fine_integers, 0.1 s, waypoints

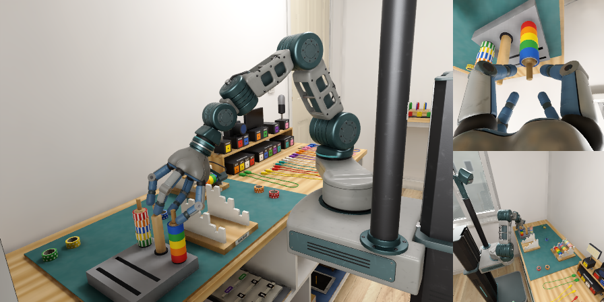R 384 354 974, 24 58 -78, -43 78 45, 66, tips 0 -43 157, 43 0 157, 0 42 157, -43 0 157. Base. Camera -181 799 1294, 61 -75 -26, -78 -62 -7
38430,35415,97423,-4943,26120,7839,6647,0,-4307,15728,4303,0,15742,0,4240,15727,-4272,0,15733,0,0,0

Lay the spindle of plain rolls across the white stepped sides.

37791,34638,97145,-5368,24479,9754,6662,0,-4300,15728,4312,0,15739,0,4298,15705,-4282,0,15727,19,1,-2
